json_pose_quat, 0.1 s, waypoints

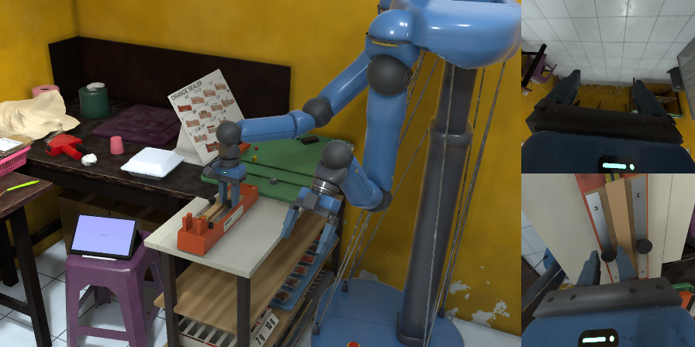R 515 226 95, 0 0 -100, 97 -25 0, 31. L 228 544 198, 23 51 -83, -91 41 0, 94. Base. Camera 63 1641 932, 22 -87 -45, -97 -25 2
{"right": {"position": [0.515, 0.226, 0.095], "rotation": [0.000, -0.790, -0.613, 0.001], "gripper": 0.031}, "left": {"position": [0.228, 0.544, 0.198], "rotation": [0.249, -0.520, 0.801, 0.160], "gripper": 0.094}, "base": [0.000, 0.000, 0.000]}

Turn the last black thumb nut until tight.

{"right": {"position": [0.514, 0.226, 0.095], "rotation": [0.000, -0.455, -0.890, 0.001], "gripper": 0.032}, "left": {"position": [0.227, 0.543, 0.198], "rotation": [0.245, -0.516, 0.805, 0.161]}, "base": [0.000, 0.001, 0.000]}
